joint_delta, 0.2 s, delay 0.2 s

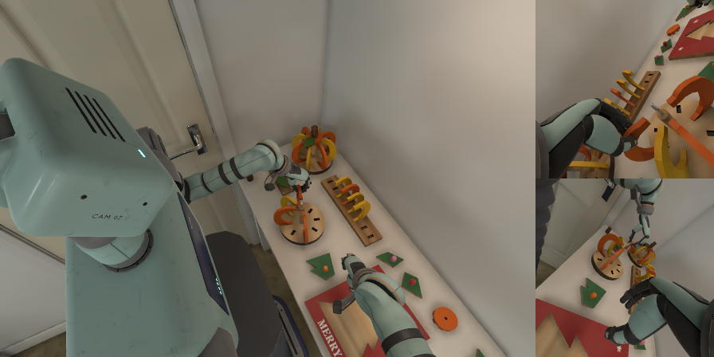R joints 57 51 -84 113 66 -42 23, 358 -66 152, 0 0 -100, 34 94 0, 42, tips 13 12 105, 18 66 105, 3 67 105. L joints -3 21 -5 119 51 -90 23, 377 248 137, -1 0 -100, -95 31 1, 5, tips 13 -31 104, 20 -48 105, 5 -48 105. Torso joints 414. Base. Camera 132 -233 936, 17 57 -80, 91 -41 -10

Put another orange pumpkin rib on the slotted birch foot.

R500500500500500500500501t500500500m500500500 L491500495495489523484495t501490497i499504499m500504498 B500500500
